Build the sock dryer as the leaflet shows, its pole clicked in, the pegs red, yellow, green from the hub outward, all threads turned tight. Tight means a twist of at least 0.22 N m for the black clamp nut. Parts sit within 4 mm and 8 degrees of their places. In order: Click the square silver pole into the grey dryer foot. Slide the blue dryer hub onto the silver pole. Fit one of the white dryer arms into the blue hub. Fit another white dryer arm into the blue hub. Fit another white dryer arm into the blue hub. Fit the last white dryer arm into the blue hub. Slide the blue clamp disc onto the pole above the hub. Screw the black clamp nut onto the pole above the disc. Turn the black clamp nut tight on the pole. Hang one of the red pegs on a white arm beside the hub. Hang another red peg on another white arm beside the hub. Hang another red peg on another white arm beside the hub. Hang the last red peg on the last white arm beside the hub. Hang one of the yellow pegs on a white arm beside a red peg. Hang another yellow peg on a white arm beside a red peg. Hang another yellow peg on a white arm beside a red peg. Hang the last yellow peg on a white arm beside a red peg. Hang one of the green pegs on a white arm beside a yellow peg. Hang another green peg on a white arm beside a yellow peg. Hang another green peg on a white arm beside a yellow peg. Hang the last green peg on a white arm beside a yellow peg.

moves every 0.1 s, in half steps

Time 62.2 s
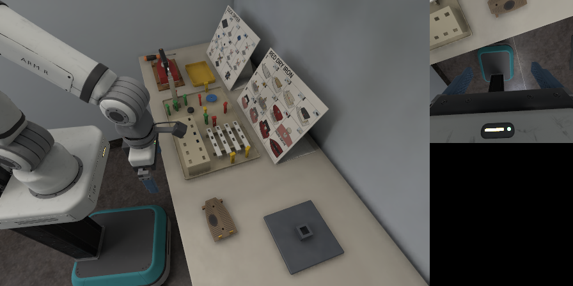C552 R456628330501600500509500400110e379520344

hold
B503500503
B511500509
B522500520
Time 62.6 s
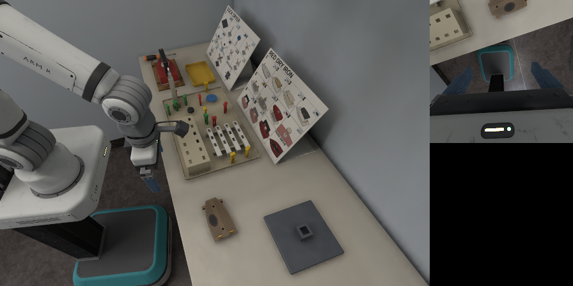C552 R459628330501600500509500400110e381520344

B532501532
B539501542
R500500502 B544502550
B547503554
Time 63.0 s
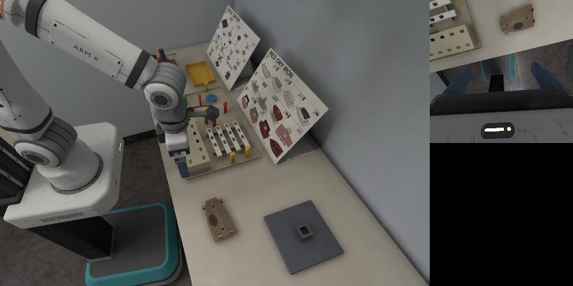C552 R476628342501600500517500402110e395520348

B546503554
B542503551
B534504544
B524505530
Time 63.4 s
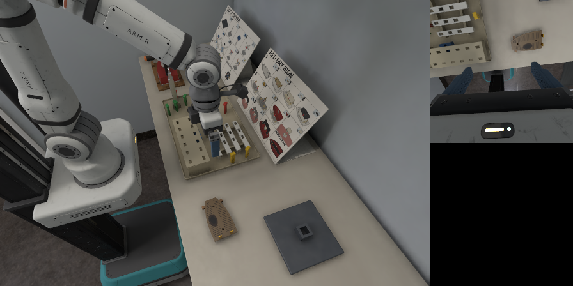C552 R492628357501600500529500404110e412520355

B512506516
R497498495
hold
hold
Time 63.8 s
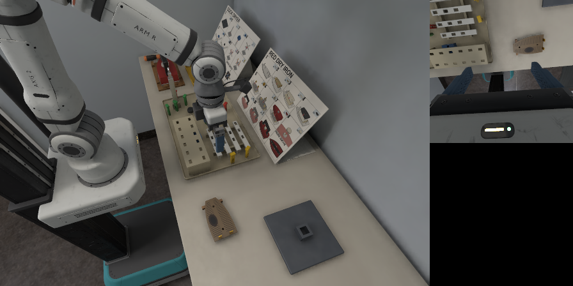C552 R493628358501600500530500405110e415520356

hold
hold
hold
hold
hold
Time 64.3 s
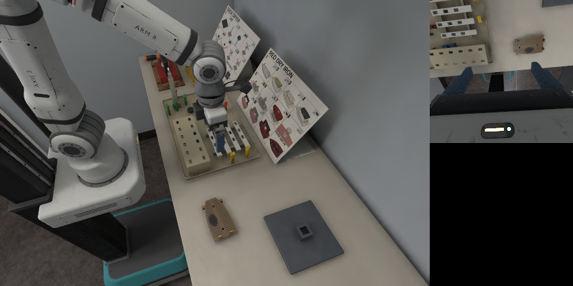C552 R494628359501600500530500405110e415520356

R498490506 B500500500
R497484516501500498460
R492492548501500496460
R486510580502500494460
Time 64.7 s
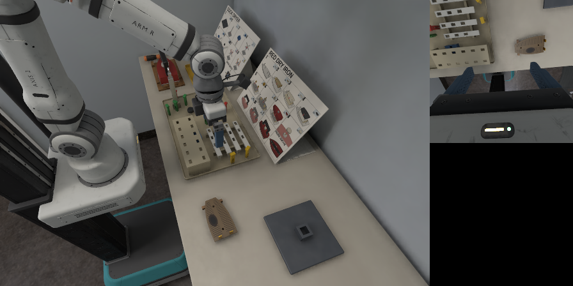C552 R493626363502600500530500405101e413520356

R477524606502500494460
R469532621503500492460
R460534624505500491460
R452534623505498491462
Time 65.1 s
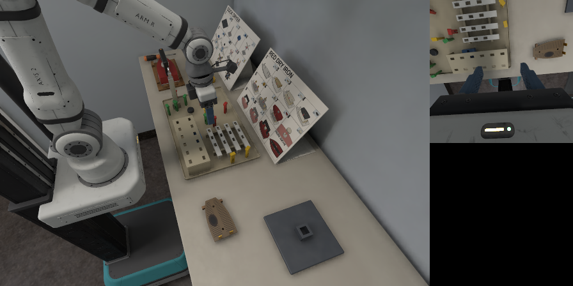C552 R489631383507600501530499405070e412520360

R443532618504498493500
R435534615504500493500
R427534608505500491500
R420534604505500491500
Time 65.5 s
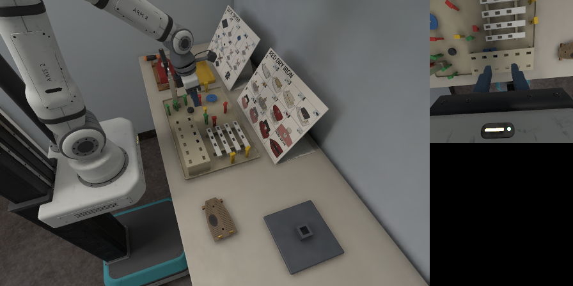C552 R476639410513599503531499405036e413520365

R413532599505498491500
R410534596504498493500
R409536594504500493500
R410538592504500493500
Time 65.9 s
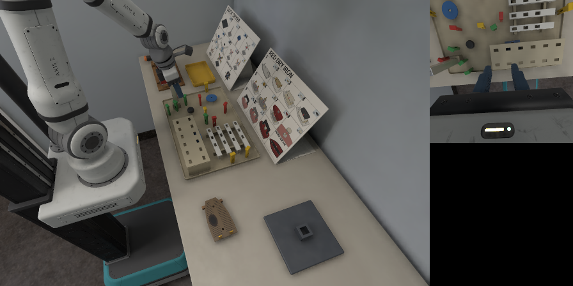C552 R458646430519598506531499405036e412521373

R409538594504500493500
R412538597504498493500
R417538601505498491500
R427540604505500491500
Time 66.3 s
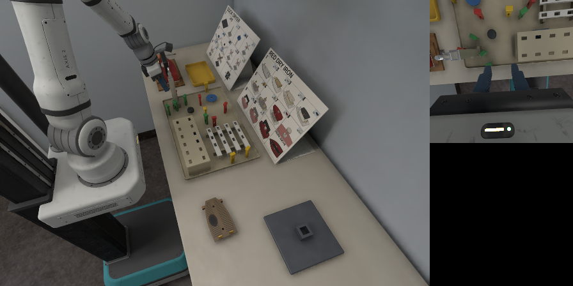C552 R443652447524597508531499405036e410525389

R445552600504500493500
R467564590502500494500
R490560560
R506546532
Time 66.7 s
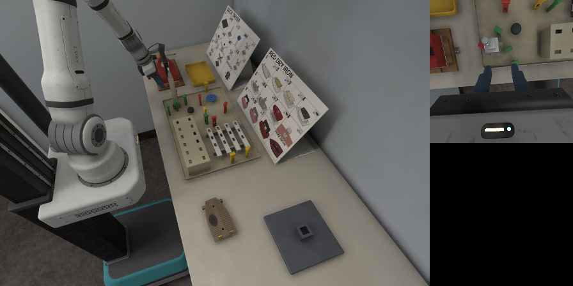C552 R433663467529595509531499405036e408534408

R509524510
hold
hold
hold
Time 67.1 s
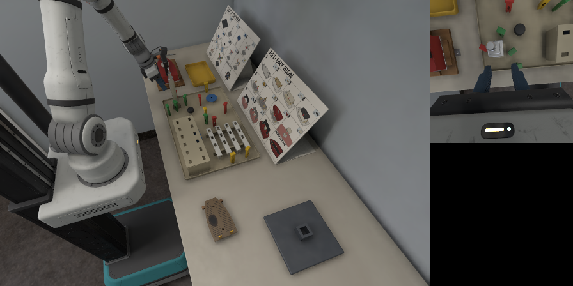C552 R435668469529595509531500405036e409536411

R501500498
hold
R505498504
R515494511
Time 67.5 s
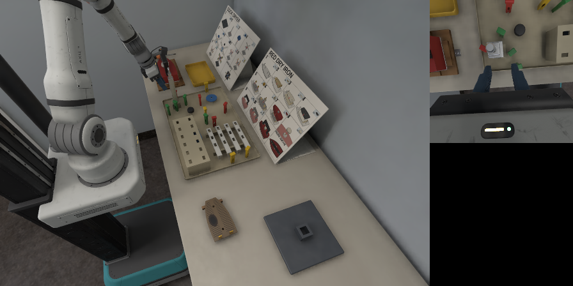C552 R435668470529595509531500405036e409536411

R530492519502498501500
R543488523
R546488520
R535490514
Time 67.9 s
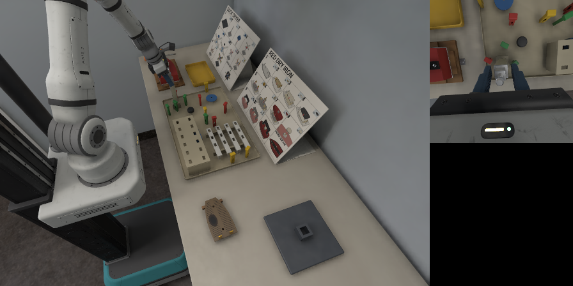C552 R444665473529595510532501405036e413537411

R521496507
hold
hold
R500500500500500500464
hold
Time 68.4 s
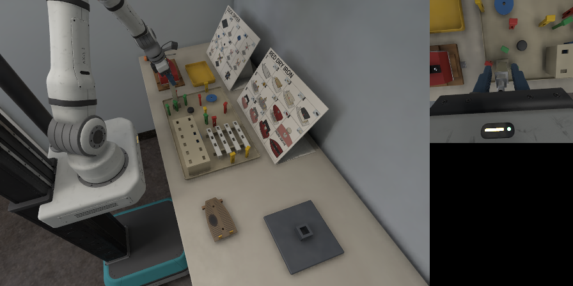C552 R445665474529595510532501405036e414537411

hold
hold
hold
hold
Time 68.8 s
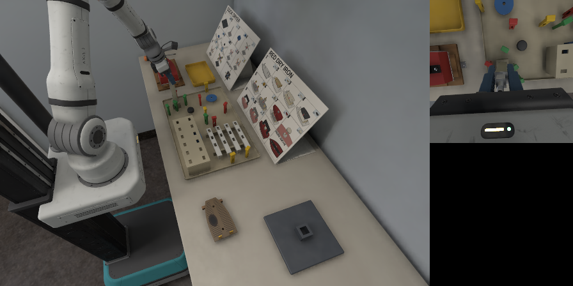C552 R445665474529595510532501405022e414537411

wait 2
R500482500
R500462500
R500440500
R500426500
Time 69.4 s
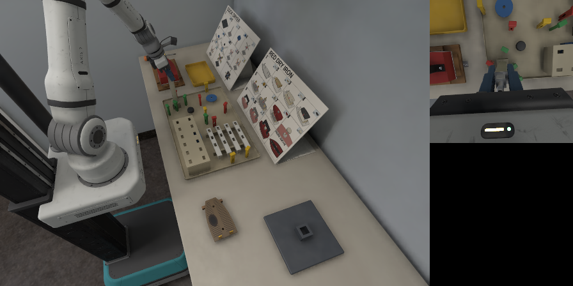C552 R445660474529595510532501405022e413534407

R500402500
R505386498
R526390486
R556412471
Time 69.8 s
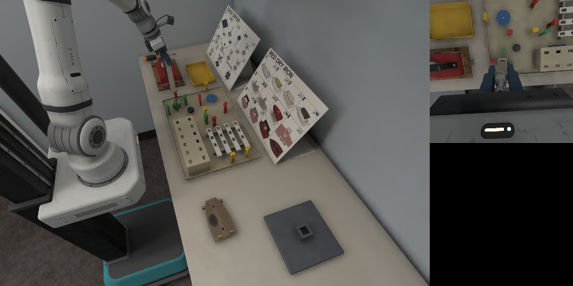C552 R447637473529595511532501405022e411527394

R589448454
R609478440
R617498430
R617506424
